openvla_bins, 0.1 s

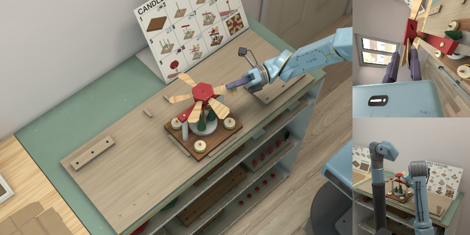R 159 -93 1458, -94 34 -8, -6 6 100, 25. Base. Camera 1400, -5 -54 -84

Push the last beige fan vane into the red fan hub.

130 124 130 128 128 128 89 128 128 128
